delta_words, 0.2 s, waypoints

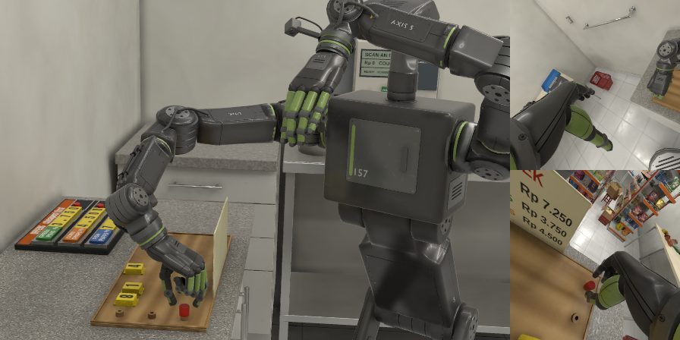R -118 622 1279, 0 100 2, 100 0 -9, 18, tips 15 24 124, 15 69 125, 7 43 74, -10 40 66, -21 39 60. L 95 268 1222, 0 100 0, 56 0 83, 96, tips 15 12 123, 21 -106 124, 4 -106 125, -13 -107 122, -28 -104 102. Base. Camera 671, 1 27 96, 100 -3 0

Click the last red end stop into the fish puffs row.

R down 8 tipaway 0 close 4t500504500i500496500m500501500r500500500l500500499 L right 0 B500500500
